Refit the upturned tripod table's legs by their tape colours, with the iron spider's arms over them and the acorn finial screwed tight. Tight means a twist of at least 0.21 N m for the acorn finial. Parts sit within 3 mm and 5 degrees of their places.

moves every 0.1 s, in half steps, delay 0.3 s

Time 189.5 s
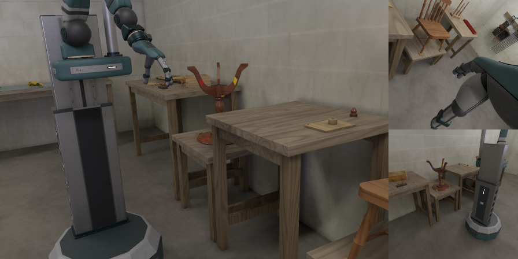C515 R476529511500600500577500436096t515488623i524606624m507607625e411406559

B545505585
B545505585
B545505586
B545505586
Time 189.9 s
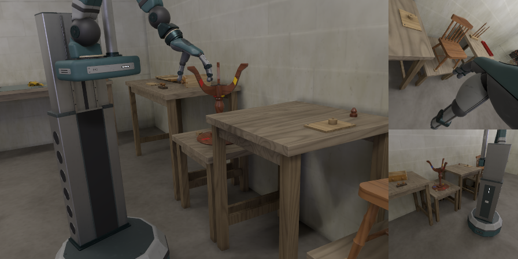C515 R506529525500600500591500458096t515488623i524606624m507607625e431406555

B545505585
B545505585
B545505584
B544504582
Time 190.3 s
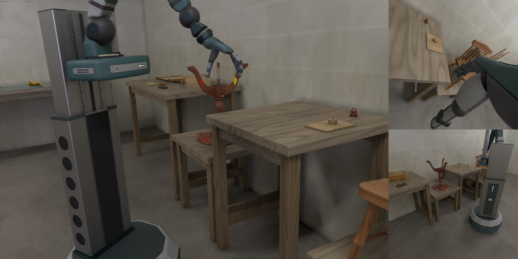C515 R533529547500600500599500484096t515488623i524606624m507607625e452406557

B543504581
B542504581
B541504579
B540504576
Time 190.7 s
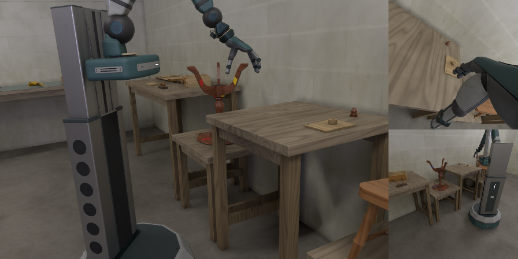C515 R552529574500600500600500509096t515488623i524606624m507607625e472406563

B539504574
B538504571
B537503566
B535503562
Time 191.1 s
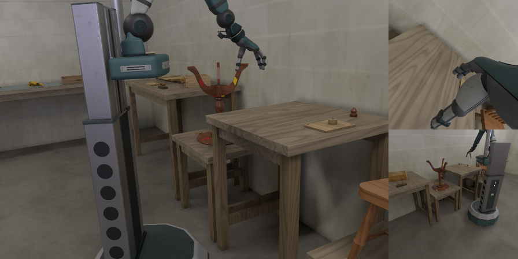C515 R563529604500600500594500533096t515488623i524606624m507607625e488406573

B533503560
B531503557
R498500499 B530502552
B528502547
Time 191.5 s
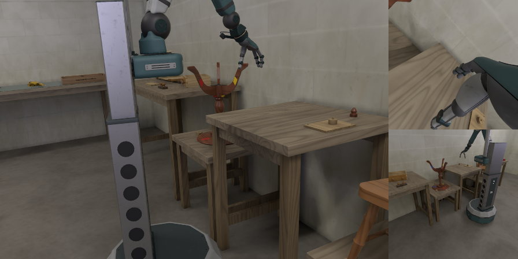C515 R566529631500600500585500553096t515488623i524606624m507607625e499406585

B526502544
B524502540
B521501535
B519501531
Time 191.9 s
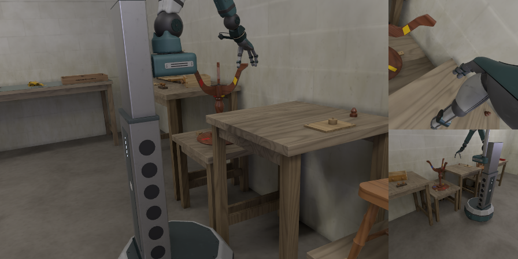C515 R565529653500600500575500566096t515488623i524606624m507607625e507406597

R501498498 B517501530
B515501527
B513501522
B511501518
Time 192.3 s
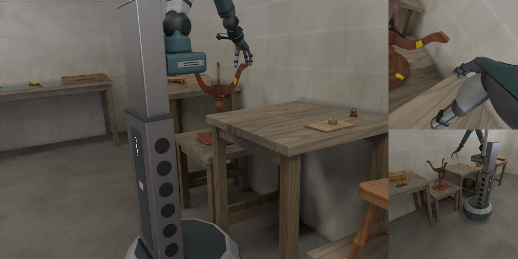C515 R563529667500600500567500574096t515488623i524606624m507607625e511406605

R501500498 B508501514
B505501510
B503501506
hold
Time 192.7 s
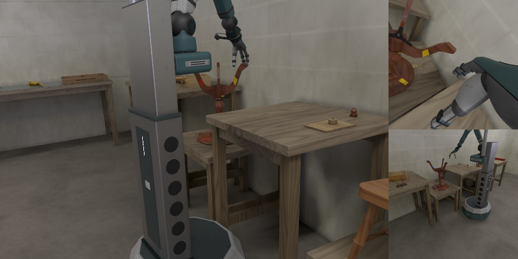C515 R561529675500600500563500578096t515488623i524606624m507607625e513406610

hold
hold
B500500500
hold
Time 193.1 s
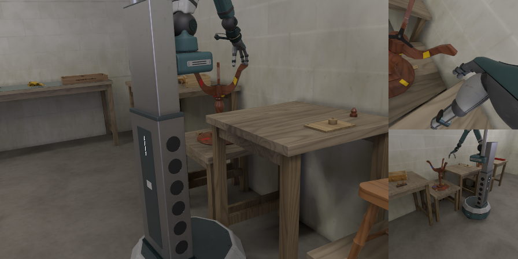C515 R561529676500600500562500578096t515488623i524606624m507607625e514406610

hold
hold
hold
hold
